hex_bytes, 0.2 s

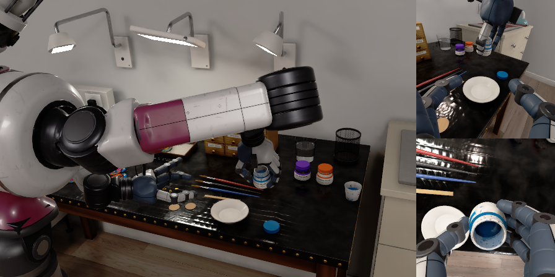R 103 641 989, 15 96 24, 98 -11 -17, 43, tips 0 -28 144, 23 24 146, 0 32 147, -23 23 145. L -97 623 944, 97 14 20, 20 0 -98, 66, tips 0 43 145, 23 -102 130, 0 -41 147, -23 -102 130. Camera 757, -3 46 89, 100 7 0

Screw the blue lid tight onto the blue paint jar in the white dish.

7656337908897736A4C5D8008008008008008008008008008008008007AF7E985280288280D791800800800800800800800800800800800800
